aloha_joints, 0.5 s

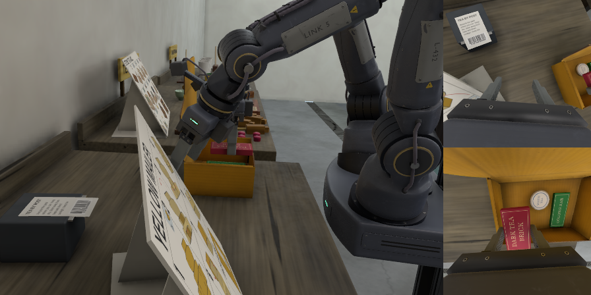R joints -55 47 -22 85 0 64 28, 420 82 112, 0 0 -100, 18 -98 0, 55. L joints 4 7 -14 109 2 36 -38, 471 324 151, 46 -16 -87, -25 -97 5, 67. Torso joints 418. Base. Camera 284 1014 394, 16 -94 -29, -98 -18 5
[0.074, 0.118, -0.240, 1.896, 0.042, 0.629, -0.661, 0.61, -0.965, 0.814, -0.379, 1.480, 0.001, 1.109, 0.489, 0.50, 0.418, 0.000, 0.000, 0.000]

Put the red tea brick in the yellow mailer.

[0.074, 0.118, -0.240, 1.896, 0.042, 0.630, -0.661, 0.61, -0.946, 0.823, -0.388, 1.472, 0.005, 1.104, 0.498, 0.46, 0.418, 0.000, 0.000, 0.000]
